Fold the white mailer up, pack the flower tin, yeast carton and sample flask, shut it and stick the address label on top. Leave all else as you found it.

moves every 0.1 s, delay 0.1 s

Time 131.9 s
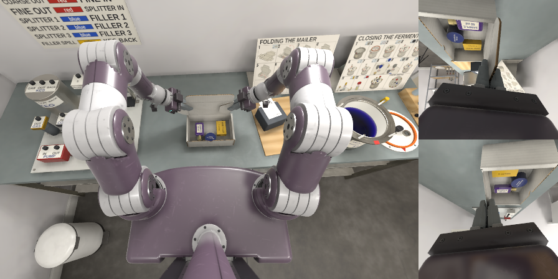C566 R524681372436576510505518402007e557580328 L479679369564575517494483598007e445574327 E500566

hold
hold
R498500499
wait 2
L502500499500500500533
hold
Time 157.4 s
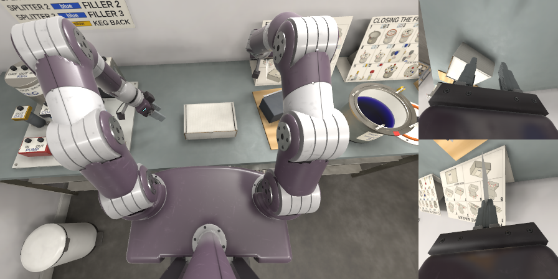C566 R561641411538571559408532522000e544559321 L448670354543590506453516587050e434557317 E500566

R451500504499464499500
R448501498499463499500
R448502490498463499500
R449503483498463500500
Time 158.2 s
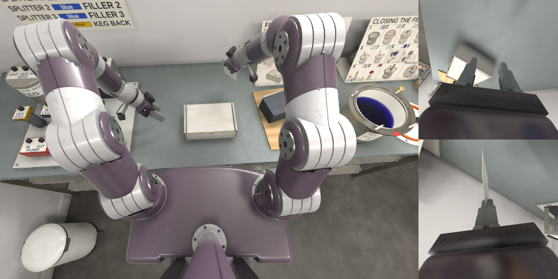C566 R518644402471575559439533428000e542555316 L448671354543590506453516587050e435558317 E500566

R466504458495470501500
R471503457495471502500
R477502457495473502500
R482501458495476502500
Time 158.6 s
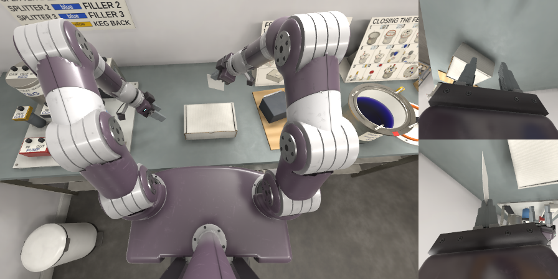C566 R504645384448577536476527407000e541553314 L448671354543590506453516587050e435558317 E500566

R486501461495479502500
R490500467495482502500
R495500480497489501500
R499500492
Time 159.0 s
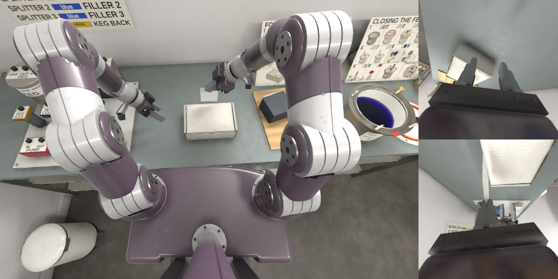C566 R498646370439578516503521402000e541552313 L448671354543590507453516587050e435558317 E500566

hold
hold
R502512497499499500500
R503525493499497500500
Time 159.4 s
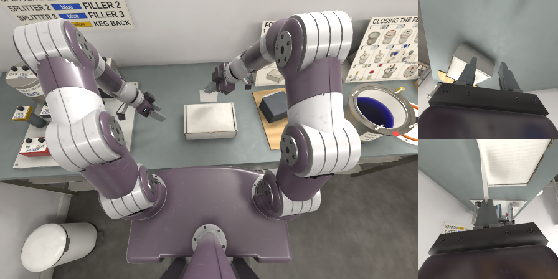C566 R498647369439578514504521402000e541552313 L448671354543590507453516587050e435558317 E500566

R503522487
R503514481
R503514476
R502515475
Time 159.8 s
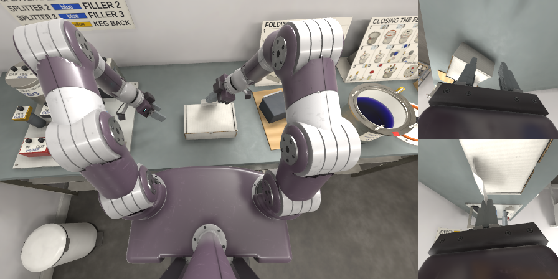C566 R499656362439578512506520402000e541556314 L448671354543590506453516587050e435558317 E500566

R502519477
R502523479498500500500
R501523483495500500500
R501521487494500500500
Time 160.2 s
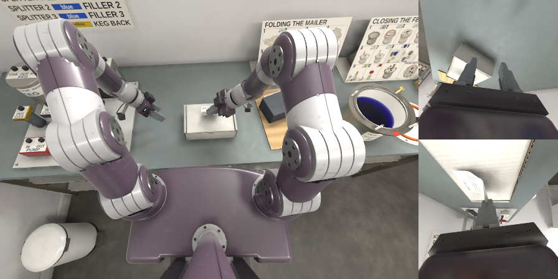C566 R500666353439578510506518402000e541559314 L448671354543590507453516587050e435558317 E500566

R501516491494500499500
R501511494494500499500
R501506497496500500500
R501501499498500500540
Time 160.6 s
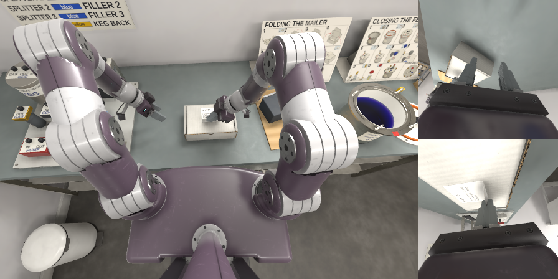C566 R500672350439579503506509401000e540564318 L448671354543590507453516587050e435558317 E500566

R501500499500500500540
R501500499500500500540
R501499499500500500540
R501499499500500500540
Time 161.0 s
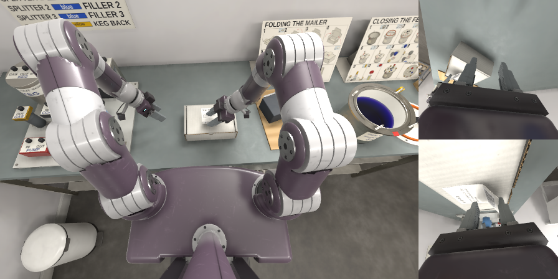C566 R500673350439579502507508401057e540565319 L448671354543590507453516587050e435558317 E500566

R500499499500500500518
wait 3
R501499499
hold
hold
R504500504500500488500
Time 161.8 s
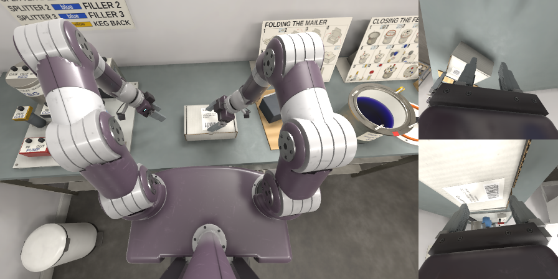C566 R500673350439579502507508401090e540565319 L448671354543590507453516587050e435558317 E500566

R509500508500501476500
R510500510500501472500
R510502511500501471500
R510508512500501471500
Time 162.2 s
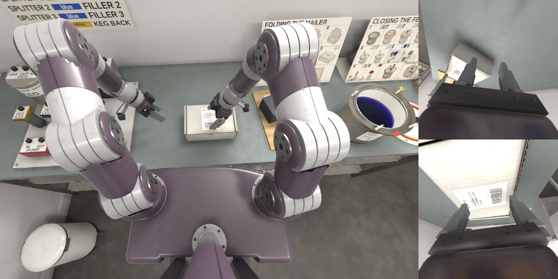C566 R503673353464593502508505400090e533560318 L448671354543590507453516587050e435558317 E500566

R510512512501502473500
R507513508501501483500
R503513503
R501508499501500498500
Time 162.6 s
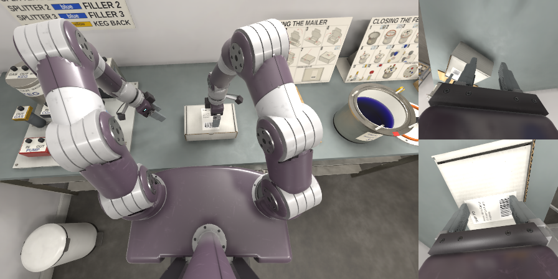C566 R506678357498600502507502400090e523562322 L448671354543590507453516587050e435558317 E500566

L501499499
R501498498499500500500
R498492498
R483491498
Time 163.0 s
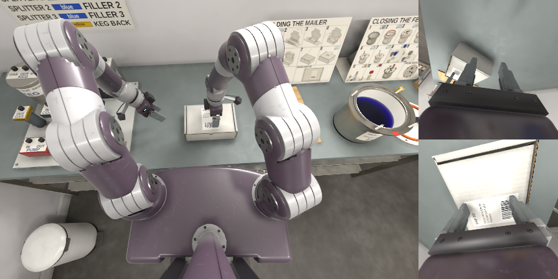C566 R506679358499600503507503400090e522563322 L448671354543590507453516587050e435558317 E500566

R470496496
R477505497
R492511499
R500508500
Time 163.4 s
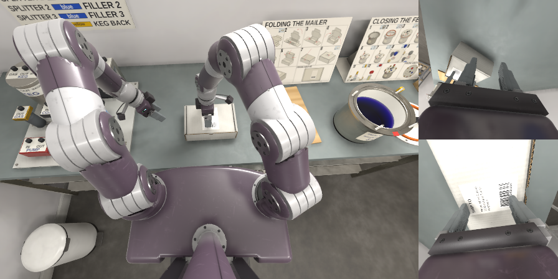C566 R497678357500600502507502400090e518564321 L448671354543590507453516587050e435558317 E500566

R502503498
R502498498
R502492498499500500460
R502491499499500500460
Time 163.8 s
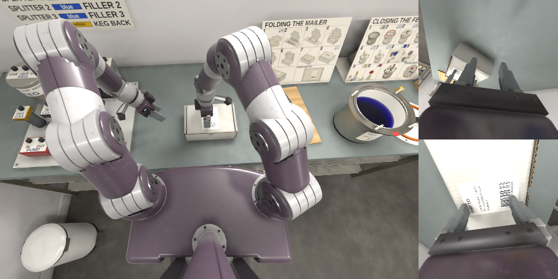C566 R497679357499600503507503400090e517565321 L448671354543590506453516587050e435558317 E500566

R501496498500500500460
R501505499500500500500
R501511499
R501508499
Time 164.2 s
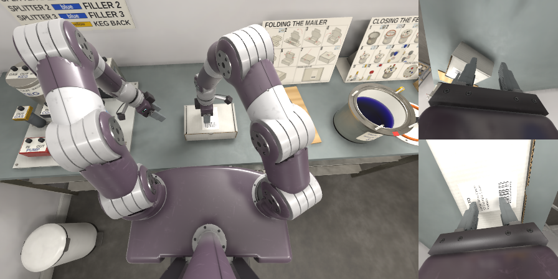C566 R497678357499600502507502400048e517564321 L448671354543590507453516587050e435558317 E500566

R501503499
R501498499
R504492499
R519491500
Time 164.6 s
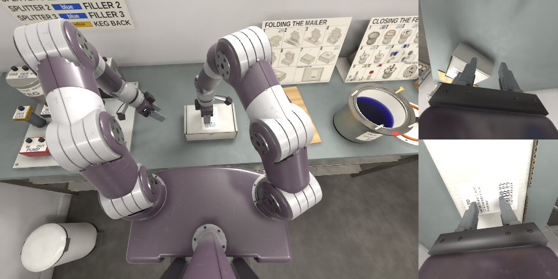C566 R497679357499600503507503400048e517565321 L448671354543590507453516587050e435558317 E500566

R532496501
R525505500
R509511500
R501508499
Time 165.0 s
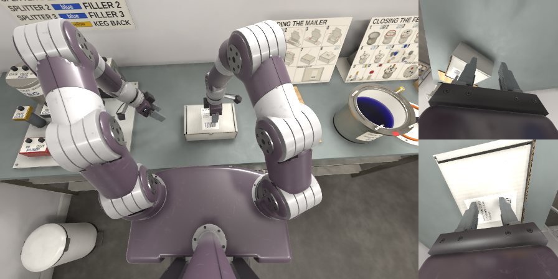C566 R506678358499600502507502400048e522562322 L448671354543590507453516587050e434558317 E500566

R500503499
R500498500
R500493499499500500461
R500491499
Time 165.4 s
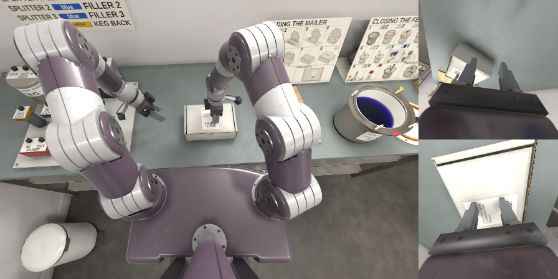C566 R507679358499600503507503400048e523563322 L448671354543590506453516587050e435558318 E500566

R500495498
R501505499
R501511500
R501508500
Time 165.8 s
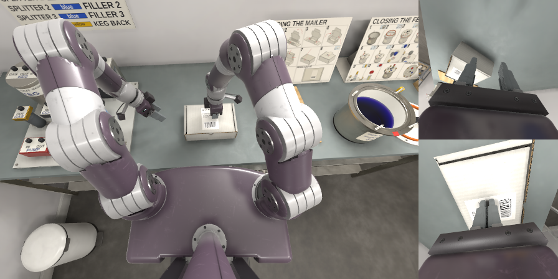C566 R506678358499600502507502400007e523563322 L448671354543590507453516587050e435558317 E500566

R500503499
R501498499
R498492499
R482491498
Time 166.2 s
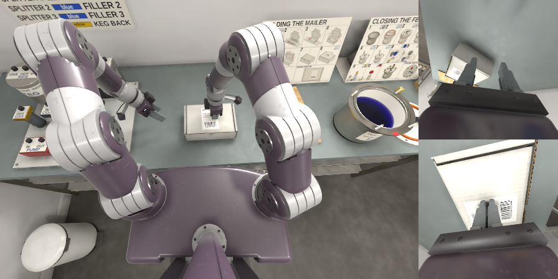C566 R506679358499600502507502400007e522563322 L448671354543590506453516587050e435558317 E500566

R469496496
R477505496
R492511499
R500508500
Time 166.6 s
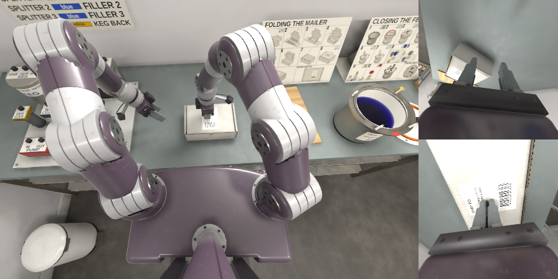C566 R497678357500600502507502400007e518564321 L448671354543590507453516587050e435558317 E500566

R501503500
R501498500
R501492500
R501492500
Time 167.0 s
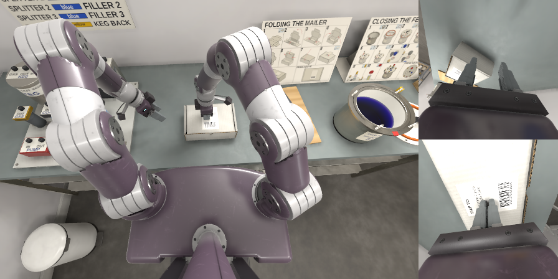C566 R497679357499600502507502400007e517565321 L448671354543590506453516587050e435558318 E500566

hold
hold
hold
R502479499500500500531
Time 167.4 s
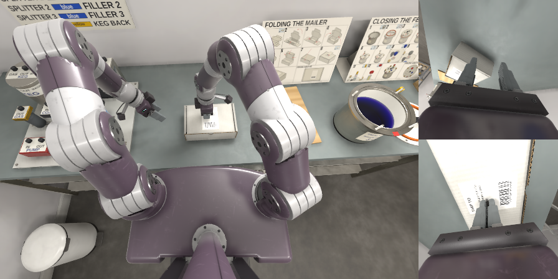C566 R497677357499600502507502400007e517563320 L448671354543590507453516587050e435558317 E500566

R505460499500501500540
R517459499500507500535
R530466499499515499522
R545474499497522499500
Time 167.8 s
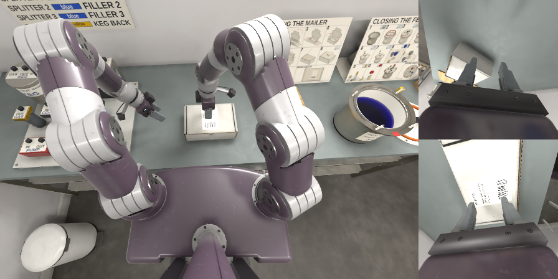C566 R500664357499600502502502400057e522555315 L448671354543590506453516587050e435558317 E500566

R556480500496526499513
R561483500496528499500
R562483499496529498512
R561483498496529498500
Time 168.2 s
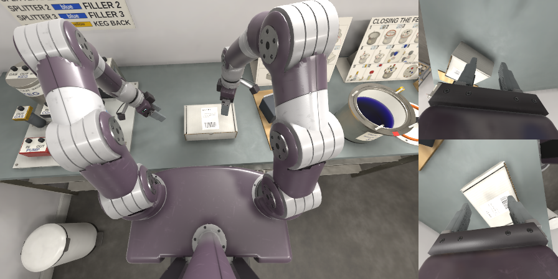C566 R522655357500600498466498406082e535548312 L448671354543590506453516587050e435558317 E500566

R556484498497527498500
R535490498498517498500
R513496499
hold
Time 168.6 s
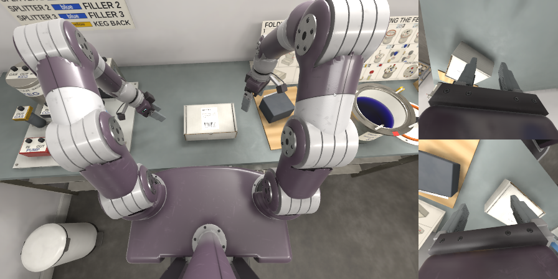C566 R543649357499600493435494424094e546545310 L448671354543590507453516587050e434558317 E500566

hold
hold
hold
hold
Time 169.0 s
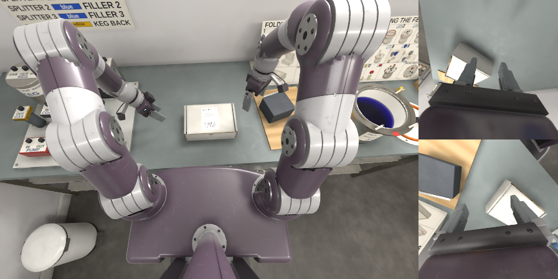C566 R544649357500600493435495425094e546545310 L448671354543590506453516587050e435558317 E500566

hold
hold
hold
hold
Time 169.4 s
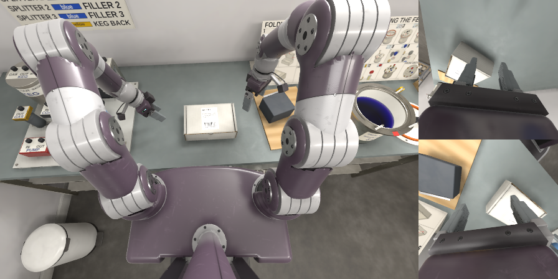C566 R544649357500600493435495425094e546545310 L448671354543590507453516587050e435558317 E500566

hold
hold
hold
